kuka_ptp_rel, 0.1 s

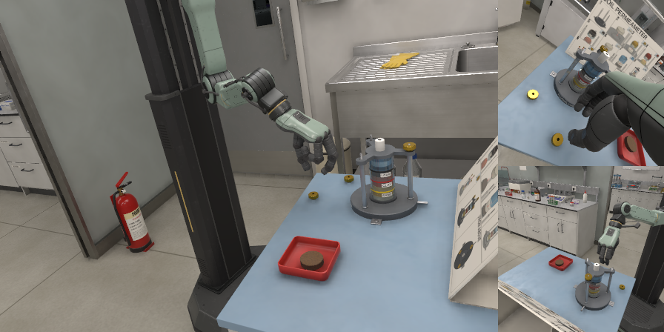R joints 26 -3 108 21 -74 -34, 518 -120 104, 0 0 -100, 99 14 0, 36, tips 19 28 149, 31 84 150, 8 84 150, -13 48 80. Torso joints 826. Base. Camera 1067 -914 562, -65 65 -40, 75 64 -19

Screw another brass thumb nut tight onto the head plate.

PTP_REL {A1 1.35, A2 0.22, A3 -1.89, A4 2.62, A5 -0.48, A6 -5.70}
GRIP(36.1)
